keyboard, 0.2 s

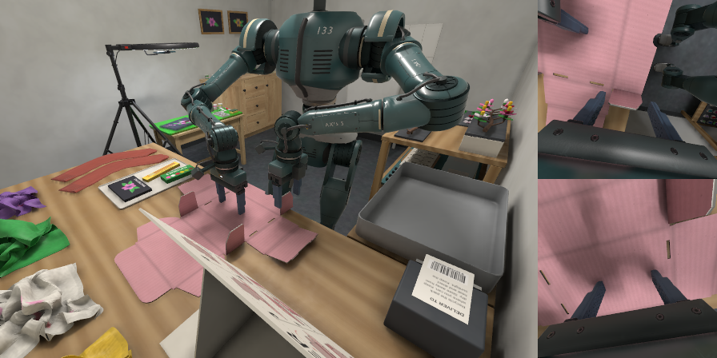R -121 435 597, 0 100 0, -73 0 68, 80. L 46 396 574, 0 100 1, 68 0 74, 74. Base. Camera 450, -1 51 86, 100 2 0

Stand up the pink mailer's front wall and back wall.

R> f6 w2 L> f15
